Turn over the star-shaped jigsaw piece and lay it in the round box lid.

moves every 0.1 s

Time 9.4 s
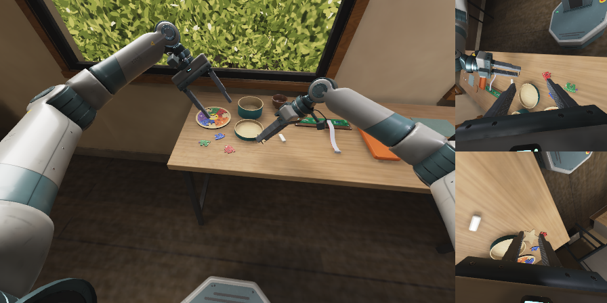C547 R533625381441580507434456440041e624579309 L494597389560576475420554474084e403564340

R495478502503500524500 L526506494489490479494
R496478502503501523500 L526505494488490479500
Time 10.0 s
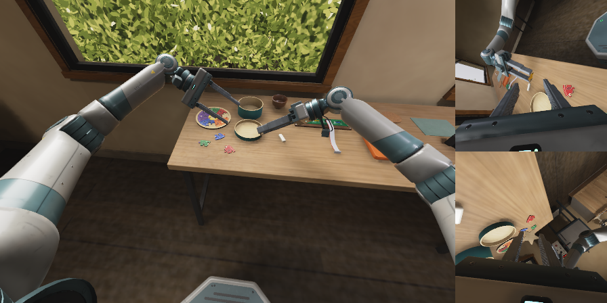C547 R531615382416553510453437438041e628590302 L507599387585547475447570451066e401581336

R498477503503500524500 L526501496488490480494
R498477504503500524500 L525500496488490480500
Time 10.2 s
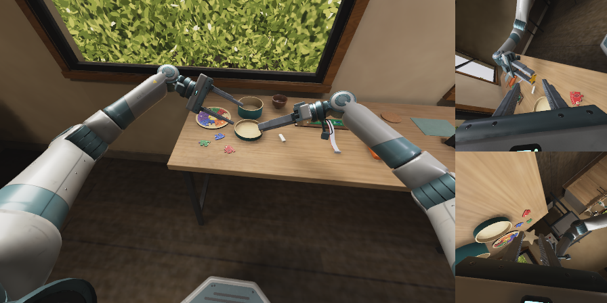C547 R531611383410541510462433437041e627594299 L511600387590536477458571444060e401588334

R498476504503500523500 L525498497488490480500
R498476504503500523500e487525495 L525498497488490479500
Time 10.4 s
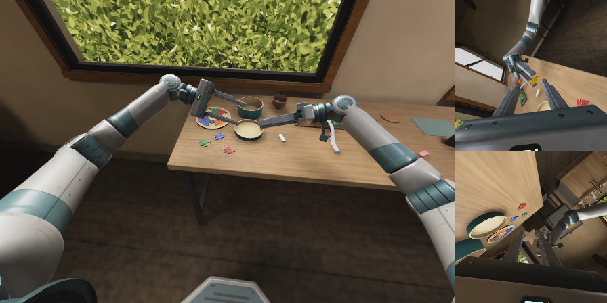C547 R530608384405530511471429436041e626599298 L515600387595524480468571437060e402594332

R498476504503500523500 L526497497489490479500
R499477505502500523500 L525497498490491481500
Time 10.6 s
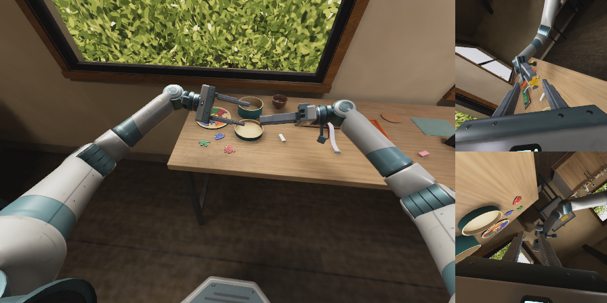C547 R530604385402518511479427435041e624602297 L519599386598512484480570432060e403600329

R500478506502501523500 L523496498491492484500
R500484504502501517500 L517497498
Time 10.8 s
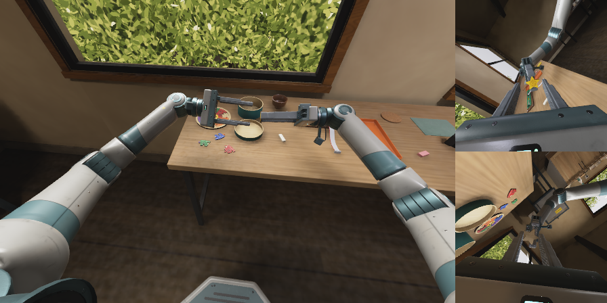C547 R530601386401506511488426434041e621606297 L523599386599504487488568428060e406606326

hold
R500495500
